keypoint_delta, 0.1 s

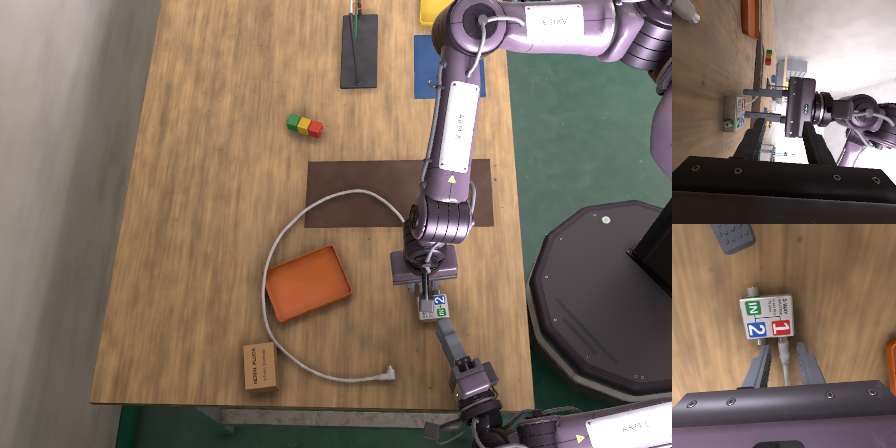R 42 1240 453, 0 100 0, -100 0 -8, 32. L 72 1174 344, -34 0 94, 0 -100 0, 46. Camera 2024, -9 90 42, 100 10 0

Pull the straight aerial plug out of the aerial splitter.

R500511501495500498504500499 L500500500500500500500500500
